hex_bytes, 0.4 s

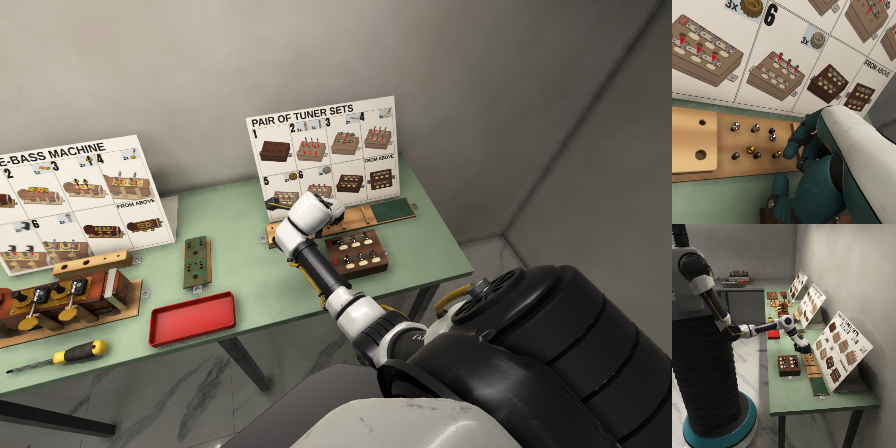R -36 696 537, 0 100 2, 29 -2 96, 9, tips 17 30 107, 18 64 108, 7 44 74, -10 40 66, -21 39 60. Base. Head -38 52. Camera 747, 0 78 62, 100 0 0

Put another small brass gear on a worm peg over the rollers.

9188C49AE7ED7F6982E89800800800800800800800800800800800800800800800800800800800800
